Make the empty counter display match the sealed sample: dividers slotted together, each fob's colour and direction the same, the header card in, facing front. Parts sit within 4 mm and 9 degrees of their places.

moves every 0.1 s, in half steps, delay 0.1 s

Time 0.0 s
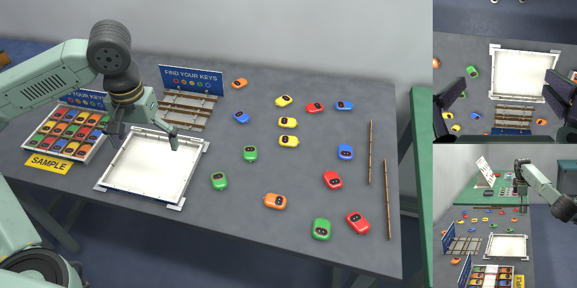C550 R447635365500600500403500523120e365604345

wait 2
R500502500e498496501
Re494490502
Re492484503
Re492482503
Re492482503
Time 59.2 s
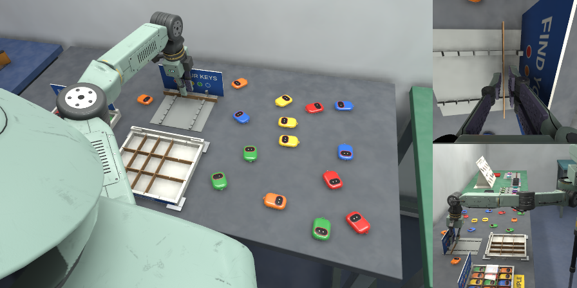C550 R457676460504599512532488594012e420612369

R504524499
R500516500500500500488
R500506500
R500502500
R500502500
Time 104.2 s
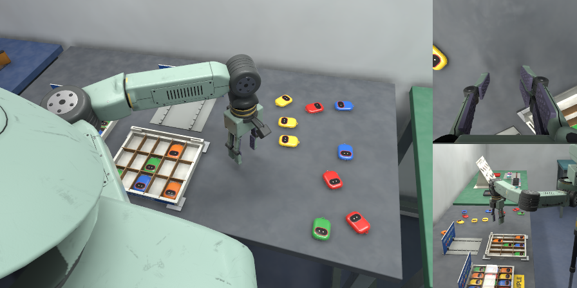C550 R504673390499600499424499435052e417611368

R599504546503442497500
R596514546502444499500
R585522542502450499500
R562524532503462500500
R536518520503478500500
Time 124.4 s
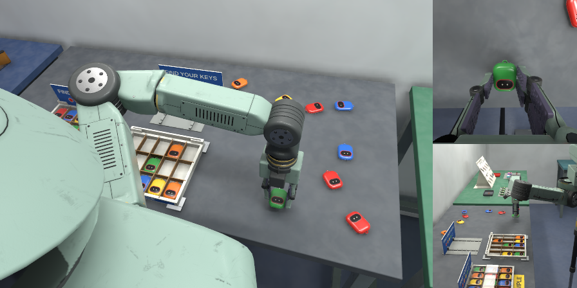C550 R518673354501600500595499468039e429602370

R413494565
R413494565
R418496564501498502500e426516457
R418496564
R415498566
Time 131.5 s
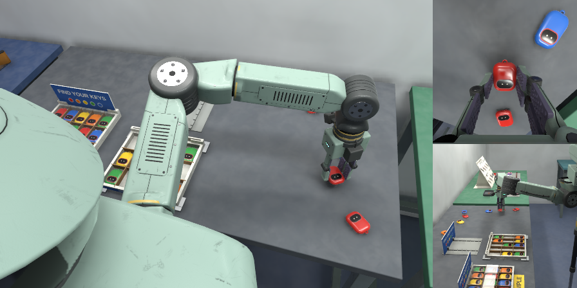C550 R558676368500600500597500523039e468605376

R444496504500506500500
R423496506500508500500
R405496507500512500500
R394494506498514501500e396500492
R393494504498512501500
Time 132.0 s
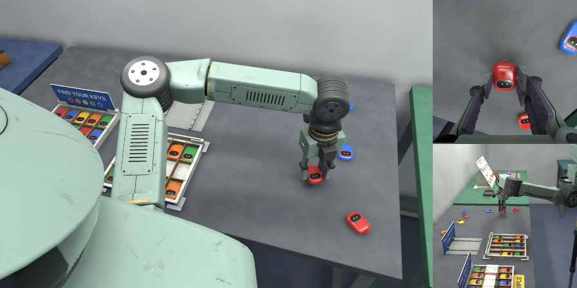C550 R542675370501600501599499517039e451603375

R394496506498512501500
R391496505498512501500
R391494505498512501500
R390494507500512503500
R393494507500512503500
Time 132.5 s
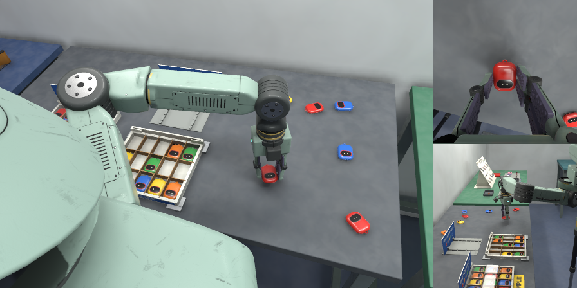C550 R513673371501600500600499506039e422603368

R391496508500514503500e398512441
R393494507498514501500e404518436
R393494507498512501500
R393496507500512500500
R391498508501512502500
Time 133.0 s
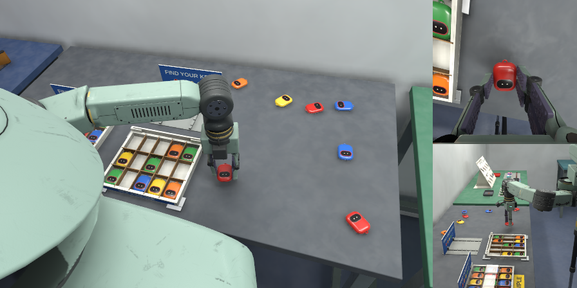C550 R485672373501600500600499494039e397606352

R393498507500512503500
R391498505498512501500
R391500505500512500500
R393500507501512502500
R393500507500514503500
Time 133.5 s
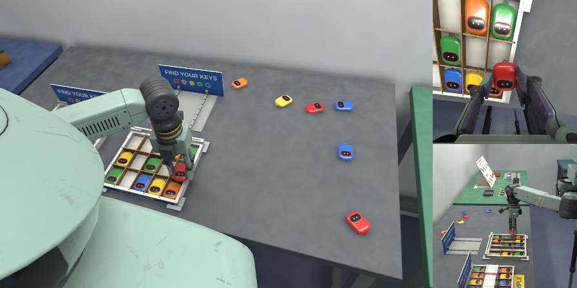C550 R456671374501600500599499483039e378611328

R391500508500514503500e466526420
R393502507500512500500e473524422
R404504505500510500500e483518437
R416506504500510503500
R443516505500508503500
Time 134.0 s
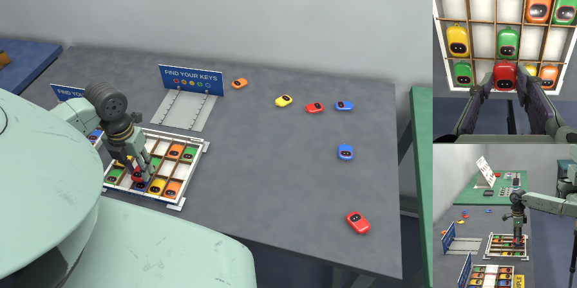C550 R428672376501600500596499472039e370617307

R467526504
R486526501
R496518501
hold
hold
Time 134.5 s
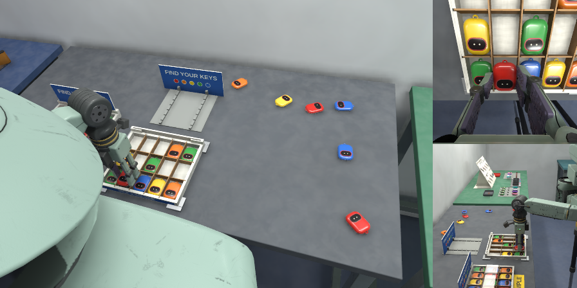C550 R420677376500600500595500468039e369620302

hold
R500500500500500500515
R500502500500500500508
hold
hold
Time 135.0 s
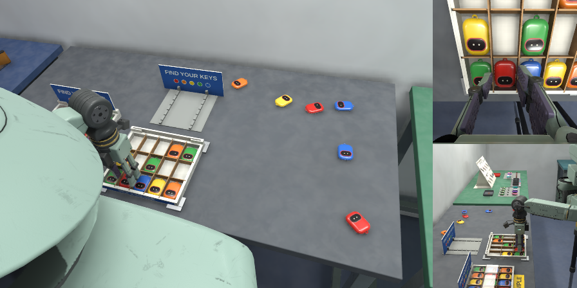C550 R420677376500600500595500468046e369620302

hold
hold
R503488500500500500505
R511478501
R532478502
R558486505
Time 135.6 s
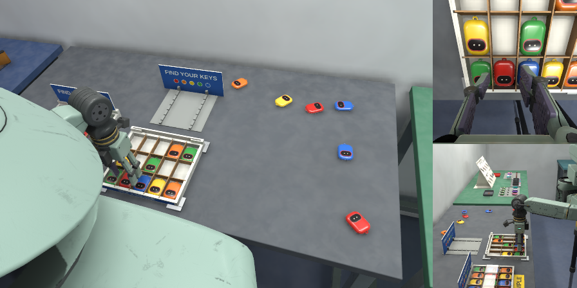C550 R421675377500600500595500468052e369619303

R583492507500498500500
R603496510500496500500
R610500509
R611500510502496499500
R614500511
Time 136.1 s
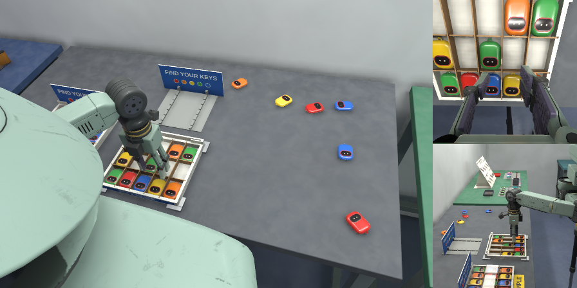C550 R443673378499600500595501470052e374614320

R614500511499498498500
R613500509499498498500e561496595
R614500511502496499500
R611500510502496499500
R613500509
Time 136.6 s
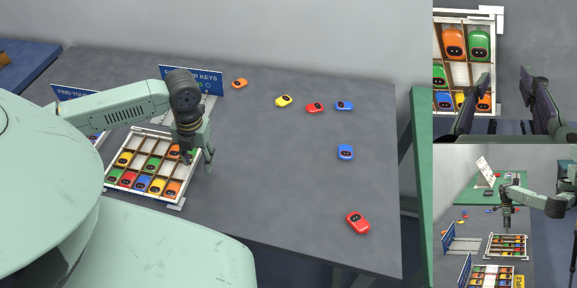C550 R473673381499600500596500473052e390611346

R613500509499498498500
R611500510500496500500
R611500510502496499500
R614500511
R611500510502498499500
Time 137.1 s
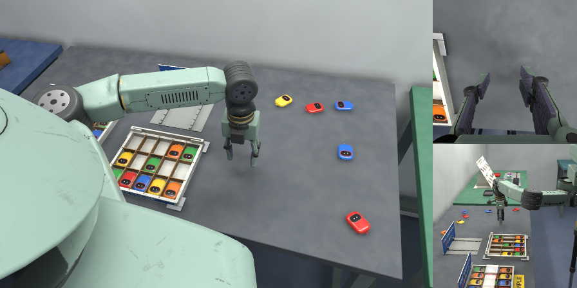C550 R503673384499600500597501476052e415608366

R613500509502496499500
R611500510e603508532
R612500512500498497500e607512527
R614500511500496497500e608508519
R611500510502496499500e608504510
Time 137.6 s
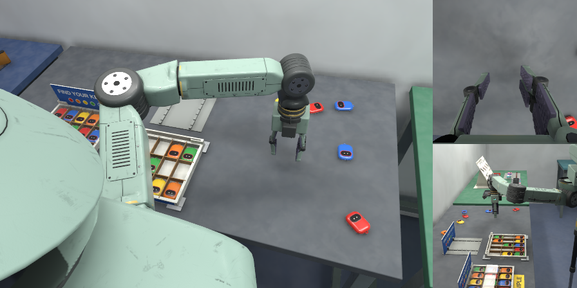C550 R532673387499600500598500478052e443609376

R611500510e609512505
R612502512502498499500e611512498
R607512511502496499500
R596522510
R570524507
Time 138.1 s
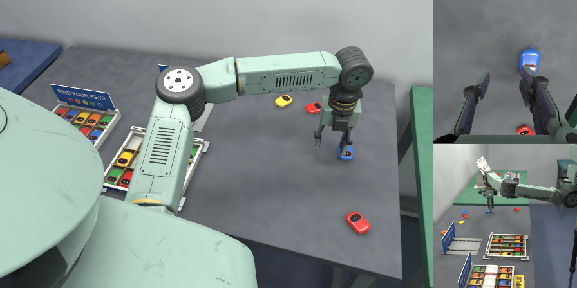C550 R562674389499600499598501482052e473612376

R543518506
R518510506
R504504502500498497500
hold
R498500501
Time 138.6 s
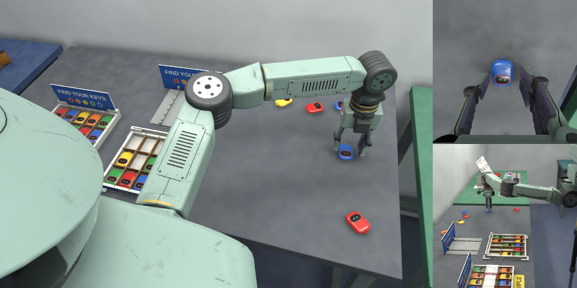C550 R572678390500600500598500482052e484615374

hold
R495506504500504500500
R494512505501508502500
R494516505
R498514501500502500482
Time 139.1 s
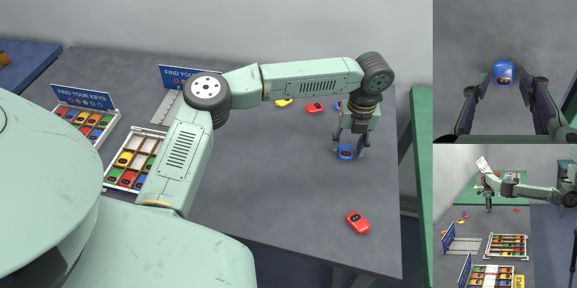C550 R572679391500600500598500480052e483615375

R500510500
hold
hold
R500498500
R500490500
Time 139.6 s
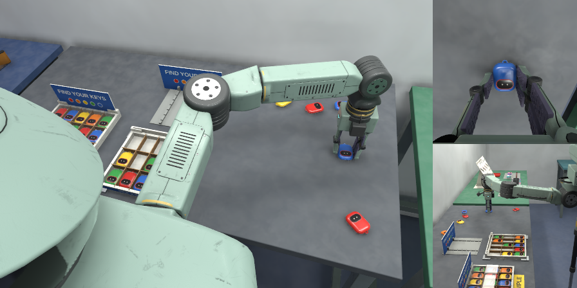C550 R571681391500600500598500479039e483616375

R500482500500500500494
R500474500
R500474500
R500484500
R500494500
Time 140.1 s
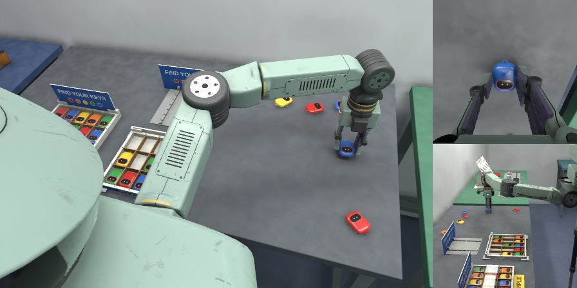C550 R571676391500600500598500479039e482614375

hold
hold
R487500500
R472498497
R445496496
R423494493500502500500
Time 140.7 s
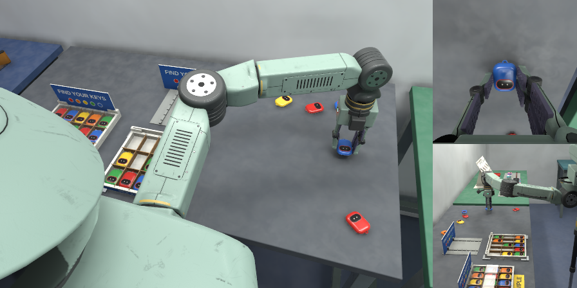C550 R569676391500600500598500479039e480613375

R404494493500504500500
R397492490498504501500
R392494490
R392494490498502501500
R390492491498504501500
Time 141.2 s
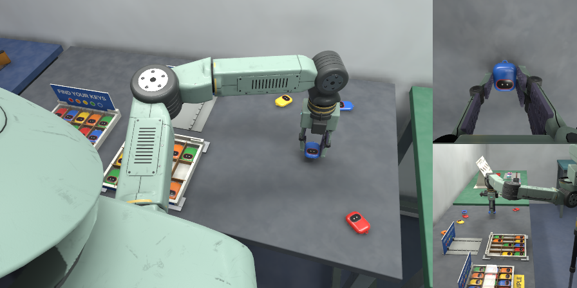C550 R545674389500600501597500477039e455610377

R393492491e398500482
R392494490497504503500
R393494489
R392494490498504501500
R392494490
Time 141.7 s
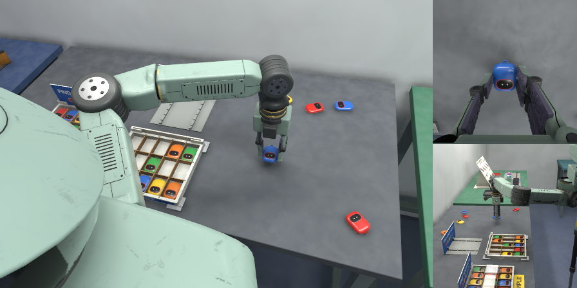C550 R516672386500600500597500474039e427609371

R393496491498504501500
R393498491
R390500491498504501500
R392500490
R393500491498504501500
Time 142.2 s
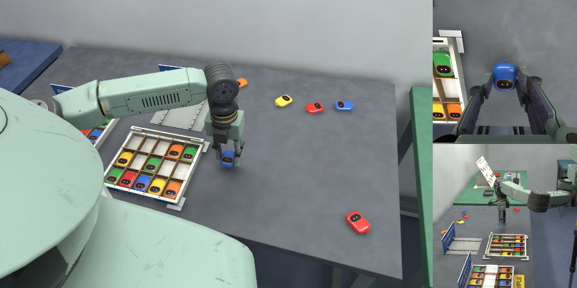C550 R488671383501600500596500471039e401609356

R393500491e423516421
R401504492500502500500
R417508493500502500500
R442516495
R465526498500502503500
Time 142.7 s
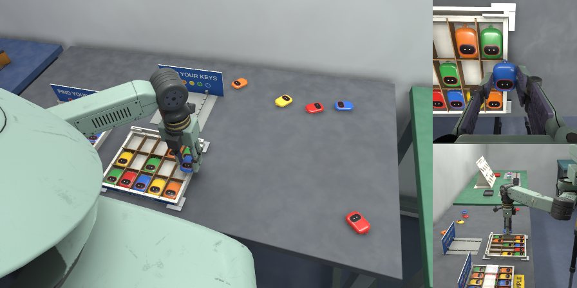C550 R462672381501600500595499469039e382613336

R486526498
R494518499
R500508500
hold
hold
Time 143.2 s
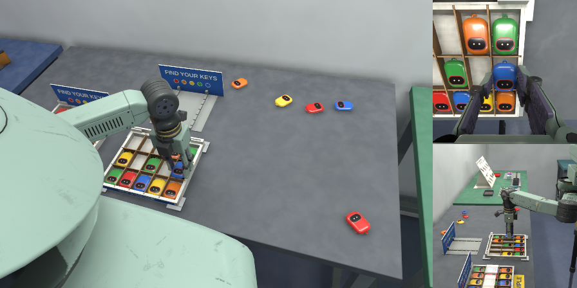C550 R457677381500600500595500468039e380615333

hold
R500500500500500500514
R500500500500500500508
hold
hold
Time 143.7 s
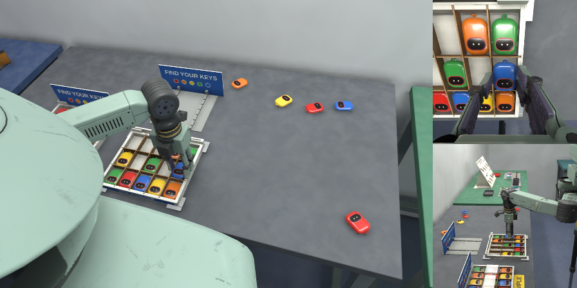C550 R457677381500600500595500468043e380615333

hold
hold
R504490499500502500505
R510480497500506500500
R530478489500518500500
R552484479500532500500
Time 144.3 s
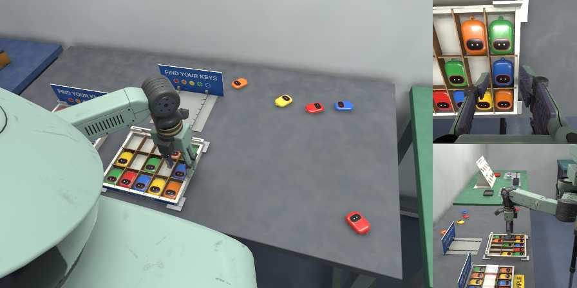C550 R458674380500600500594500465052e380614334

R576492470500548500500
R594498463500560500500
R603500458500564500500
R604500457499564498500e574508579
R604500457499564498500
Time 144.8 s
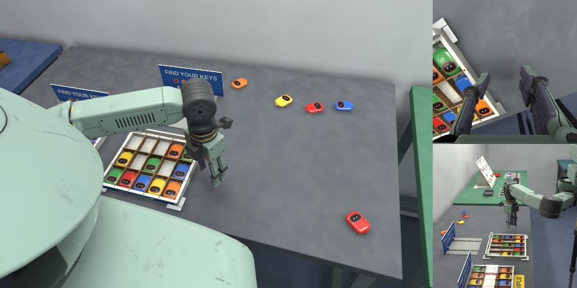C550 R481673371499600500566501425052e391613348

R607500457499566498500
R605500459500564500500
R604500457500564500500
R603500458499564498500
R604500460499564498500
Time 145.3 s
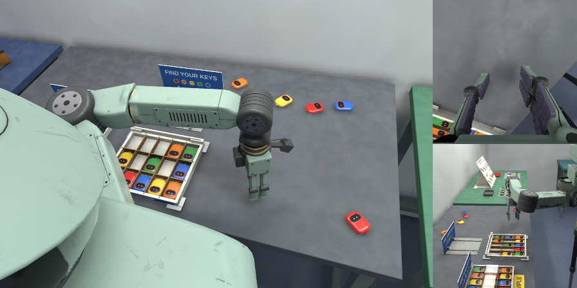C550 R509673360499600500512500401052e416613368

R605500459500564497500
R605500459500564497500
R603500458499564498500e618516523
R605500459499566498500
R605502459500566497500
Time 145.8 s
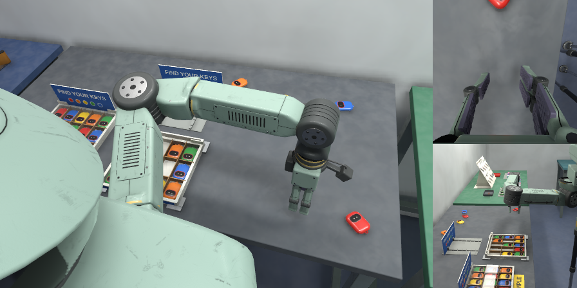C550 R536673349499600499454499411052e448614377

R601504460502562499500
R597512461502560499500
R589520464500556497500
R564522477500540497500
R540518486499526498500
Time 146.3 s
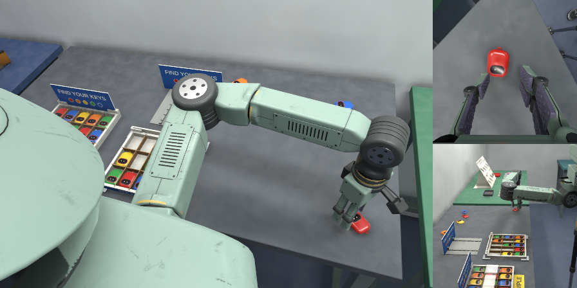C550 R562676339499600500415499448052e478617376

R519510495
R504504499502502499500
R498500501502500499500
hold
hold
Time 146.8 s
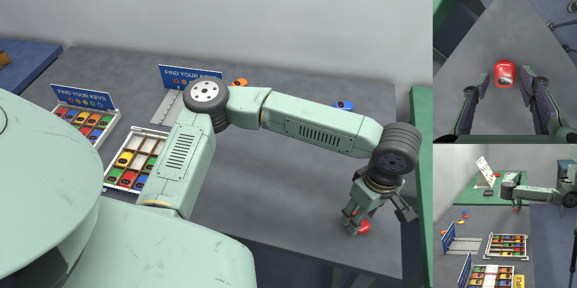C550 R565678338500600500411500455052e483619375

R501508502
R500514503500498500500
R498516501
R500512500499498498482
R500508500
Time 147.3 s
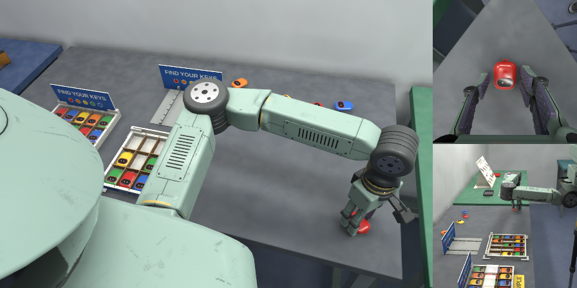C550 R565680338500600500411500454052e483620375

R500504500500500500500
R500502500
R500500500
R500492500
R500482500500500500494
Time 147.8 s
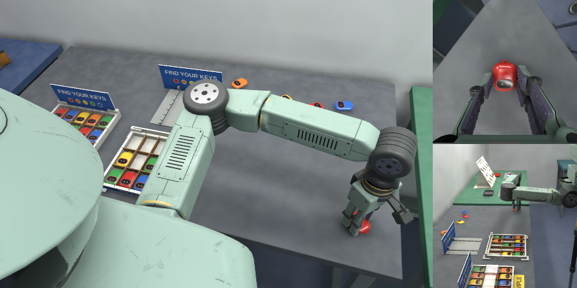C550 R565681338500600500411500454039e483620375

R500474500
R500472500
R500482500
hold
hold
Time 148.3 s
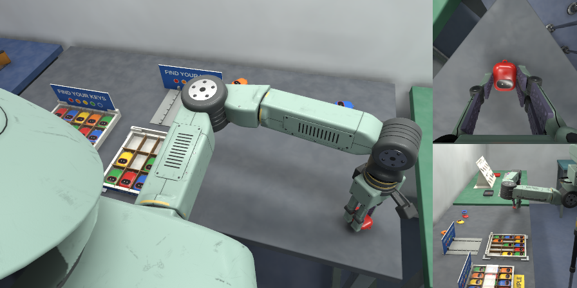C550 R565676338500600500411500454039e482618375

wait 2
R489500506500494500500
R474498513500488500500
R449496526500476500500
R428496535500466500500
R414496543500460500500
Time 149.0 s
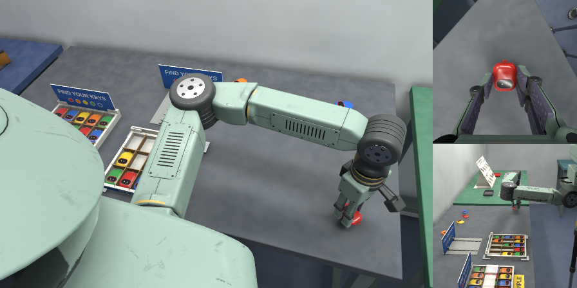C550 R558675342501600500418500443039e476617376

R404496547498458501500e394502509
R402496548500456503500e392502503
R401496549500454503500
R402494548500454503500
R401496549498456501500
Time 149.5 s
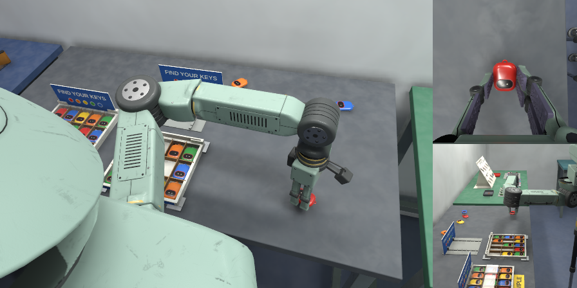C550 R533674354501600500446500416039e448617378

R404496549498456501500
R401496549500454503500
R402494548501456502500
R404494549501456502500
R402496551500454500500
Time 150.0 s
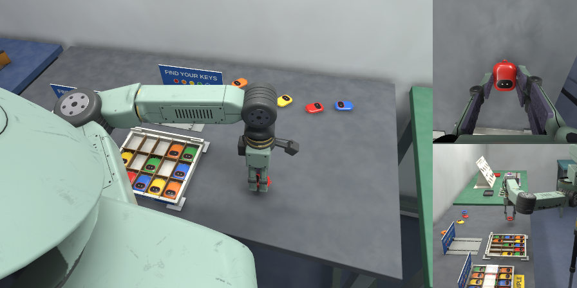C550 R507673367501600500484500401039e419616369

R404496549498456501500e415508445
R401496549500456503500
R404496547501456502500
R404496549501454502500
R405498548501456502500
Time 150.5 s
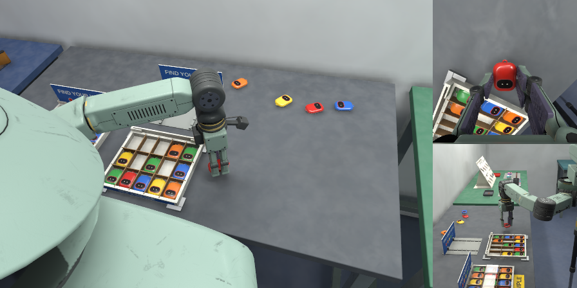C550 R481672379501600500525500403039e396617354

R402500551500456503500
R401500549500456500500
R401498549500454500500
R401500549501454502500
R402500548501456502500e474506462
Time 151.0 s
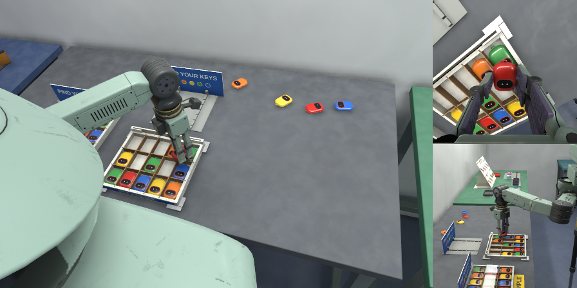C550 R455671392501600500562499422039e384617339

R402500548501456502500
R405500548501456502500
R405500548501456502500
R413502545501458502500
R423506539501464502500
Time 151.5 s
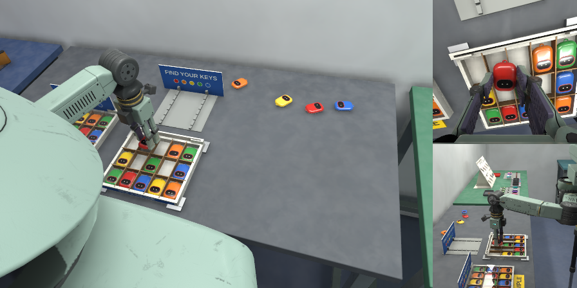C550 R430671405500600500588500453039e378617331

R446516528501474502500
R467526516500486500500
R487526506500494500500
R497518503
hold
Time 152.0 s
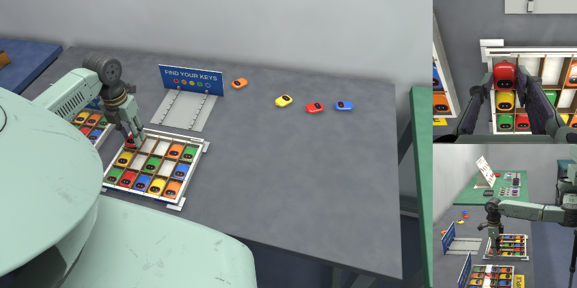C550 R419676410500600500595499468039e378619330

hold
hold
R500502500500500500514
R500502500500500500508
hold
hold
